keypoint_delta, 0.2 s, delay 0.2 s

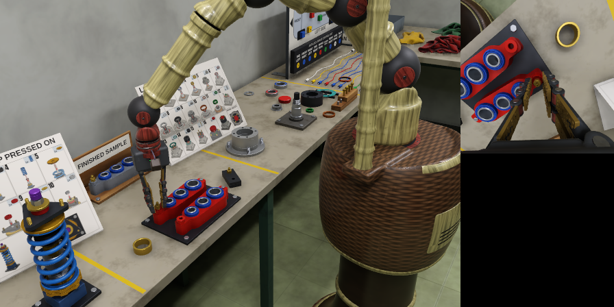R -241 722 1055, -1 100 0, -92 0 -38, 23. Base. Camera 799, -2 48 88, 100 5 0

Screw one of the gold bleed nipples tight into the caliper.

R500500501473500523526500474 B500500500
